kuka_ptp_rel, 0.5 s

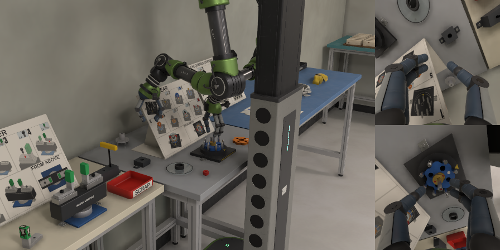R joints -84 -18 104 -37 -96 -74, 168 11 105, -2 2 -100, -92 38 3, 47, tips 0 -32 146, 12 31 147, -12 32 147. L joints -14 -23 121 -36 -80 -116, 351 220 192, 0 0 -100, 65 76 0, 36, tips 0 27 145, 12 -26 146, -12 -26 147. Torso joints 842. Base. Camera -832 1705 856, 52 -78 -35, -83 -56 0

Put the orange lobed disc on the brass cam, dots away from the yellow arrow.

R: PTP_REL {A1 1.39, A2 -9.36, A3 7.84, A4 5.65, A5 -9.98, A6 19.74}
R: GRIP(84.2)
R: SET_thumb({thumb_x 0.0, thumb_y -8.2, thumb_z 0.1})
R: SET_index({index_x 0.0, index_y 8.5, index_z 0.1})
R: SET_middle({middle_x 0.0, middle_y 7.7, middle_z 0.1})
L: PTP_REL {A1 -0.08, A2 0.01, A3 0.01, A4 -0.04, A5 -0.06, A6 0.05}
L: GRIP(36.4)
